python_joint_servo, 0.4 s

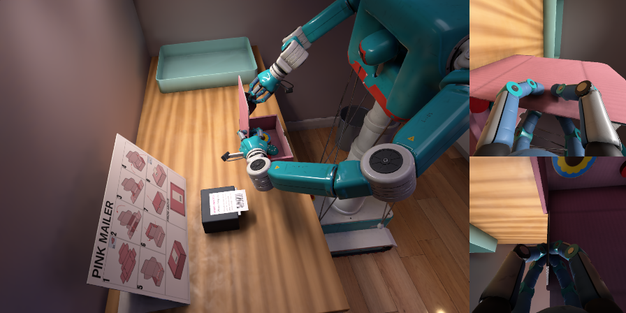R joints 47 18 -51 107 11 -101 23, 498 -72 179, 64 -5 -77, 59 68 45, 1, tips 0 -7 123, 8 0 123, 0 8 123, -7 0 122. L joints 57 44 -74 66 -13 52 -62, 533 110 172, 4 -97 -25, 72 -14 68, 9, tips 0 15 120, 16 0 120, 0 -8 120, -9 0 117. Torso joints 488. Base. Camera 605 751 795, -2 -66 -75, -99 9 -6
right.servo_j([0.817, 0.317, -0.896, 1.865, 0.197, -1.766, 0.406])
right.gripper.move(0.001)
right.move_thumb(0.000, -0.007, 0.123)
right.move_index(0.008, 0.000, 0.123)
right.move_middle(0.000, 0.008, 0.123)
right.move_ring(-0.007, 0.000, 0.122)
left.servo_j([0.998, 0.777, -1.297, 1.149, -0.228, 0.906, -1.086])
left.gripper.move(0.009)
left.move_thumb(0.000, 0.015, 0.120)
left.move_index(0.016, 0.000, 0.120)
left.move_middle(0.000, -0.008, 0.120)
left.move_ring(-0.009, 0.000, 0.117)
torso.move(0.488)
base.move(0.000, 0.000, 0.000)

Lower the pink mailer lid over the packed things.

right.servo_j([0.775, 0.321, -0.984, 1.920, 0.053, -1.749, 0.476])
right.gripper.move(0.000)
right.move_thumb(0.001, 0.009, 0.113)
right.move_index(-0.018, -0.003, 0.104)
right.move_middle(0.002, -0.015, 0.107)
right.move_ring(0.024, -0.002, 0.093)
left.servo_j([0.957, 0.808, -1.262, 1.240, -0.273, 0.854, -1.207])
left.gripper.move(0.000)
left.move_thumb(0.000, 0.004, 0.114)
left.move_index(-0.005, 0.000, 0.107)
left.move_middle(0.000, 0.012, 0.106)
left.move_ring(0.004, 0.000, 0.109)
